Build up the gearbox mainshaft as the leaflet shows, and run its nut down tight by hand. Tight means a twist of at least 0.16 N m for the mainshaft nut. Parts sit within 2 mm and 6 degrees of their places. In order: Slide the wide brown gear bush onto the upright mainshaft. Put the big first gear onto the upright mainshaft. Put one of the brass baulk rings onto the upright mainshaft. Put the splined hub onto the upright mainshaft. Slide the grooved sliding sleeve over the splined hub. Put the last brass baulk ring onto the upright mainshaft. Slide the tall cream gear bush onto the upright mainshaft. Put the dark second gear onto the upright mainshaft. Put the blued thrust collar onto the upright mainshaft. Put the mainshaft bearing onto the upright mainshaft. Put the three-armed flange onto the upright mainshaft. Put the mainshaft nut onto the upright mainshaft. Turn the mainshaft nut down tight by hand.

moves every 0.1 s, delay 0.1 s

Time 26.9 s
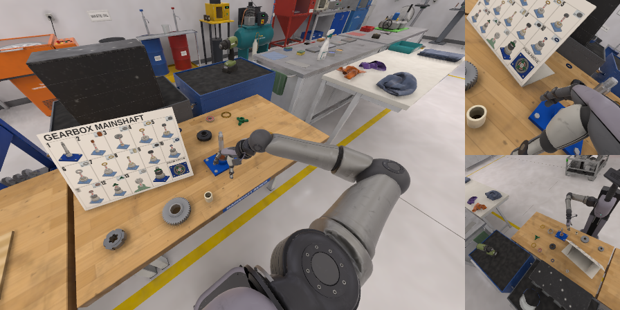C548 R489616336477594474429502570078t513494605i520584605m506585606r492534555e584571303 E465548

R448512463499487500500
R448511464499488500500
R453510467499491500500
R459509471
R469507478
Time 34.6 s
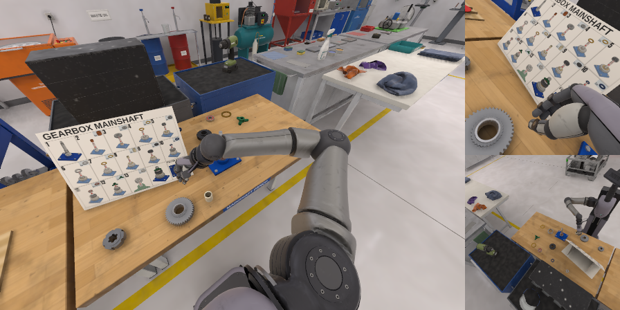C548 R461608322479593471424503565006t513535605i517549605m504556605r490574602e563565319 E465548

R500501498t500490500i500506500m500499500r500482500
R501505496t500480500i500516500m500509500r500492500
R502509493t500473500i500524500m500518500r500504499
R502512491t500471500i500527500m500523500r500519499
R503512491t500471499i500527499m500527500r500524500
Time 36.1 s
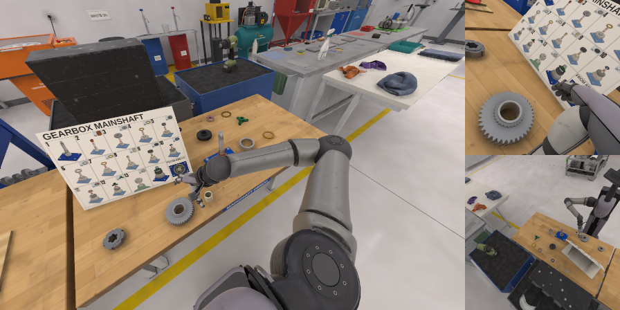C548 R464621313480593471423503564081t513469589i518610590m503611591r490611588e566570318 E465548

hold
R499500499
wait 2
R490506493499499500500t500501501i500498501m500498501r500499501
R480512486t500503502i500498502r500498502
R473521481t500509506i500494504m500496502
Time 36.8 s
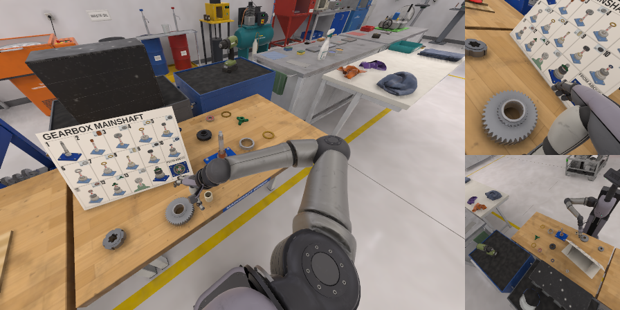C548 R463623312480593470423503563081t513469589i518609590m503610591r490610588e565570318 E465548

R473527481500499500500t500503502i500498501m500499501
R481528486t500510506i500494503m500496502
R490526492500499500500t500496498i500502499m500501500e486516504
R497521496
R499517498i500504498
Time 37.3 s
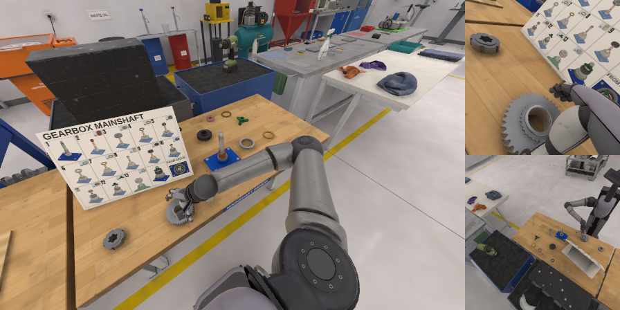C548 R454635306480593469422504562081t513473593i518606593m503608593r490609590e553576323 E465548

R499510499
R499505499t500499499
hold
hold
Rt500503503i500495504m500496504r500496503
Rt500505504m500495504r500495504
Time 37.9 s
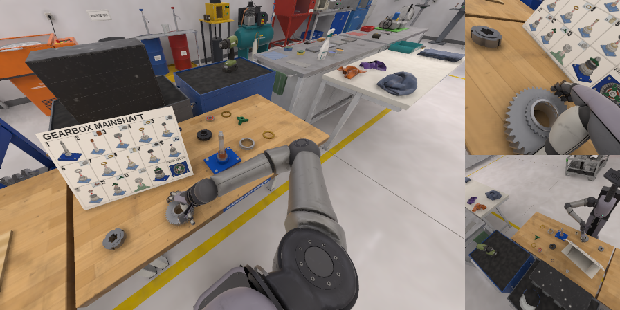C548 R454638306480593469422504562081t513471591i518608592m503609593r490609590e552577323 E465548

Ri500494504m500494504r500495504
Ri500494504m500494504r500495504
Ri500499500m500494504r500495504
Rt500502501m500500499r500495504
Rt500503502m500501499r500494504
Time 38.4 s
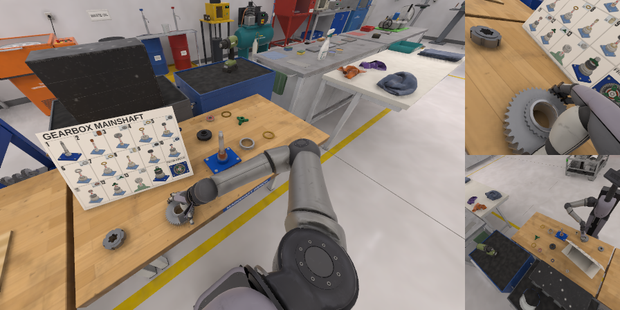C548 R454638306480593470422504562081t513476595i518603596m503602598r490602595e552577323 E465548

Ri500501500r500493504
Rt500503503i500501500r500492504
Rt500503502r500497501
Rt500503502
Rt500503502
hold
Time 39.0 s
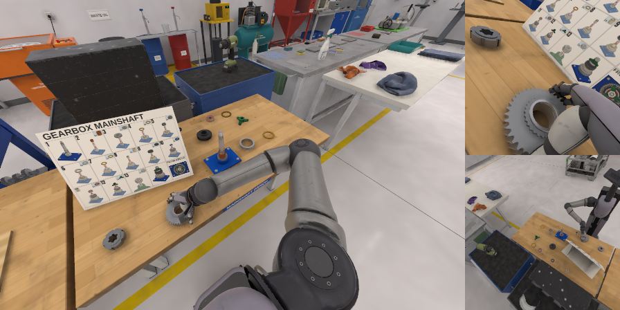C548 R454638306480593470422504562081t513481599i518604595m503604597r490600597e552577323 E465548

Rt500502501
hold
Rt500509504
Rt500501500
Rt500501500
Rt500506502
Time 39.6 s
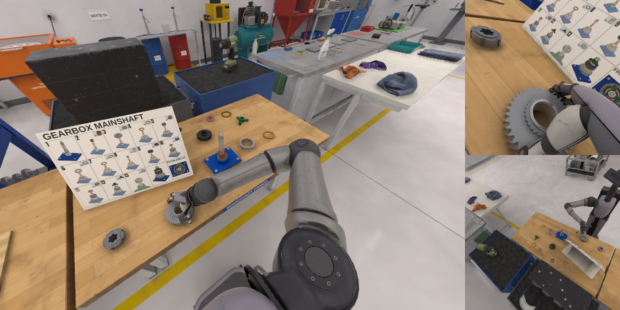C548 R454638306480593470422504562081t513486602i518604595m503604597r490600597e552577323 E465548

Rt500505502
Rt500498499
R500500499t500505501i500489506m500491504r499496502
Rt501530502i499477509m500484505r500493503
Rt502554496i499465509m500478505r500490504
Rt503560491i499464507m500478504r500489504
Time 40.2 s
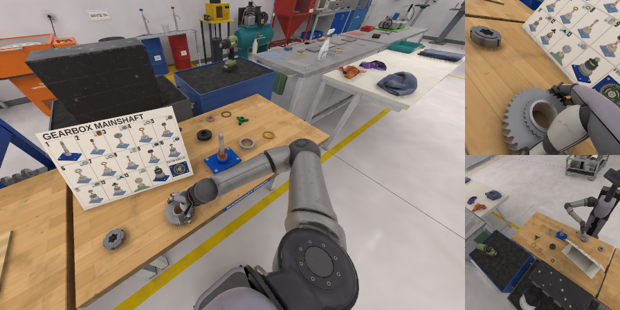C548 R454638306480593470422503562081t513490602i518600597m503600599r490598598e552577323 E465548

Rt504558492i499464507r500489504
Rm500478504
Rt505558491
Rr500489503
hold
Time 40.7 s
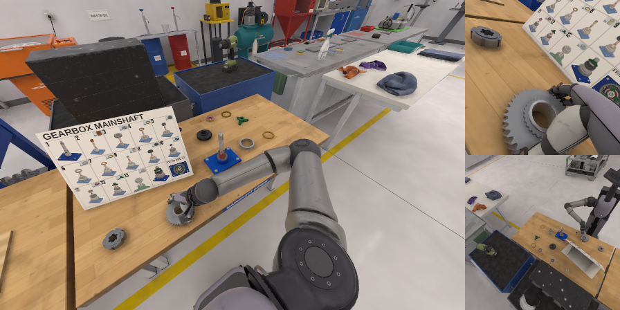C548 R454638306480593470422503562081t513492603i518600598m503600599r490598598e552577323 E465548

R499500499
R499494499
R499486499
R499479500
R499472501t502559490r502491503
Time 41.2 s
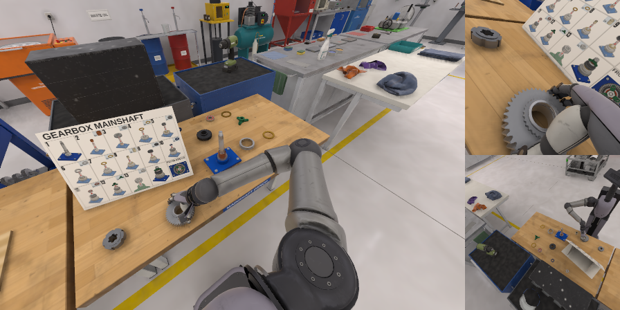C548 R455637305480593469422504562081t514492603i517600598m503600599r489597598e553577323 E465548

R503461506500501500500
R507453513501503500500
R514449524501505500500
R519449532501506500500
R522450538500506500500
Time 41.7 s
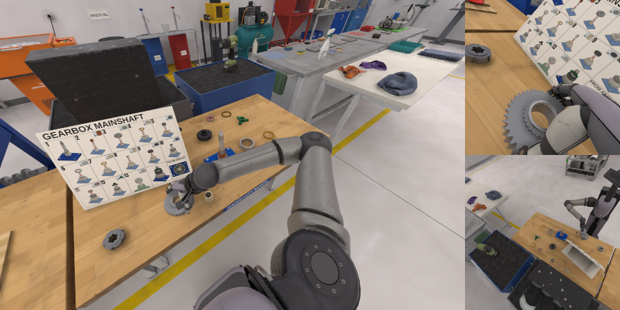C548 R457621310480593470424504565081t513492603i517600598m502600600r489597598e558569321 E465548

R524452541500506501500
R525455543501506501500
R526457544501506500500
R527458544501507500500
R527459544501507500500e512499492
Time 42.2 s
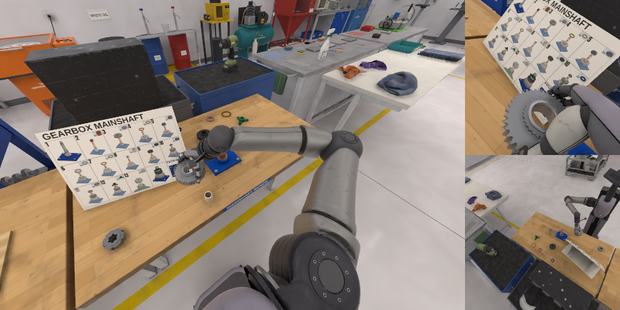C548 R467602329477593472430504572081t513492603i517600598m502600599r489597598e569564315 E465548

R528460545501507500500t502559489i499465507m502479503r503490503
R528462546501507500500
R530466548501507500500
R530473548501507500500
R529485545501505500500
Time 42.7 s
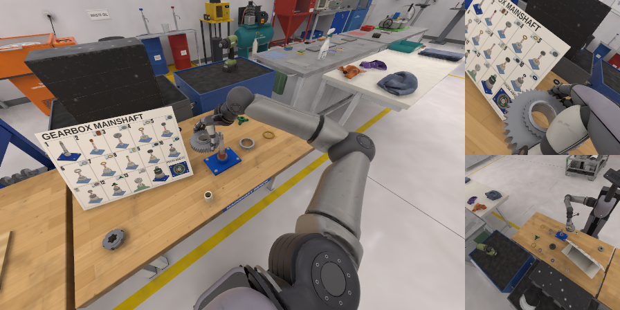C548 R480586350474593475438504579081t512492603i518600598m503600599r489597598e573562313 E465548

R525496539501504500500
R519504528
R512507518
R507504508
hold
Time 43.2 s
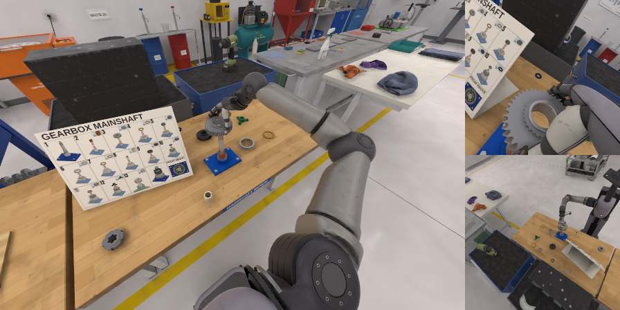C548 R490586367472593476443504582081t512492603i518600598m503601599r489598598e572563312 E465548

hold
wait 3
R500495497
R500494496i498465507r503488504
hold
hold
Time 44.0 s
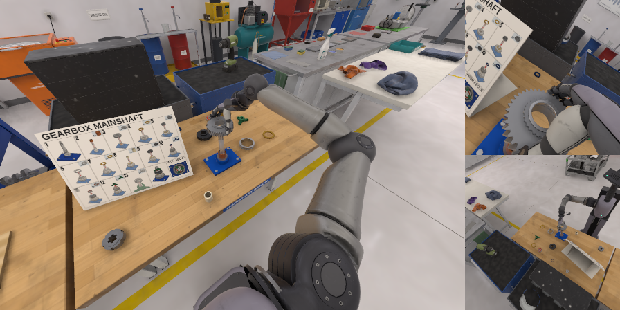C548 R491587368472593477443504582081t512492603i517600597m503601599r489598598e573563312 E465548

hold
R500501497500500502500
R500506497500500504500
R500510497
R501511498
R500517498
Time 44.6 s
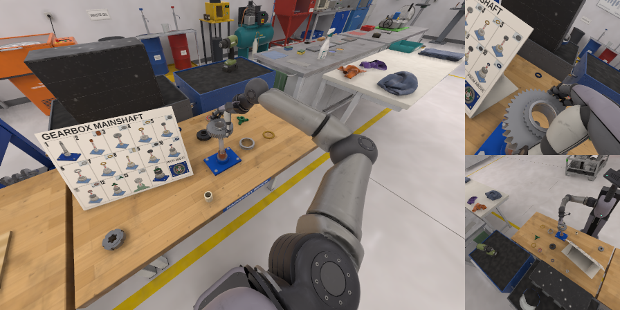C548 R490590367469592476443502582081t512492603i517600597m503601599r489598598e574564311 E465548

R500524498
R500529498
R501531498
R501530499
R501531498
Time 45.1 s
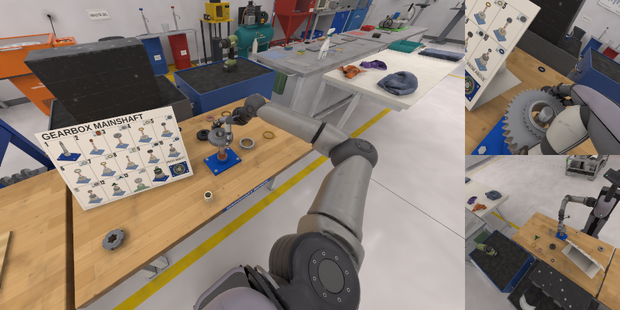C548 R490602367469592476443502582081t512492603i517600597m503601599r489598598e575566311 E465548

R500529498
R500527498i498466507m501479503r503487504
R500521498
R500513498
R500506497
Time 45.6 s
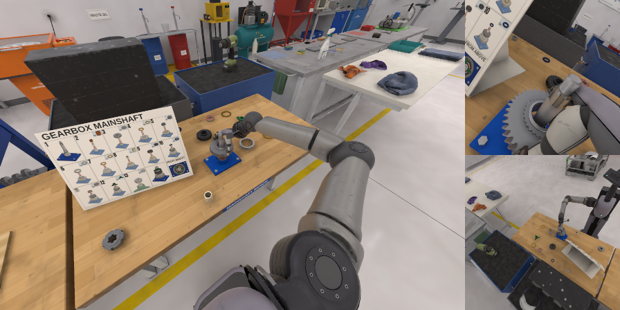C548 R491617368469592476443502582081t512492603i517600597m503601599r489598598e575569311 E465548

hold
hold
R500495498501500500500
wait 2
R499496497
R499497497502500500500
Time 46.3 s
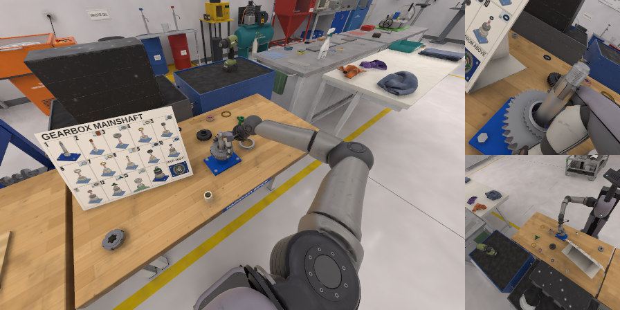C548 R491619367469592476443502582081t512492603i517600597m503601599r489598598e575569311 E465548

R499498497
R499498497
R499499497
R499499497
R499500497
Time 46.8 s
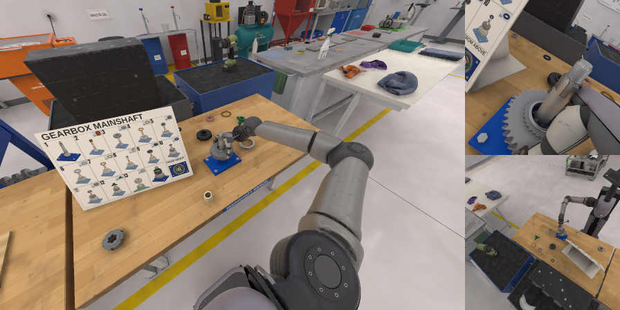C548 R490620367468592477443501582081t512492603i517600597m503601599r489598598e575569311 E465548

R499501498
R500503497
R500503497
R500503497
R499503498t504559489i499467507r503486504
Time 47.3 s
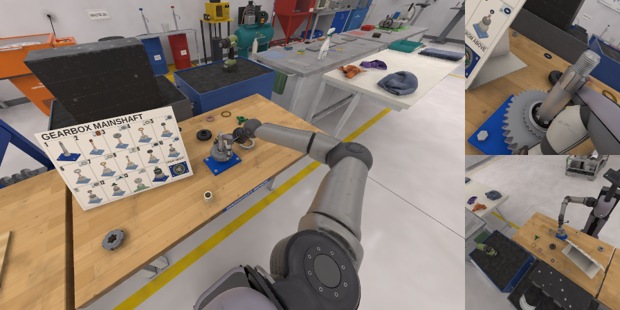C548 R490623367468592477443501582081t512492603i517600597m503601599r489598598e575570311 E465548

R499504498
R499506498
R499508497
R499495498
hold
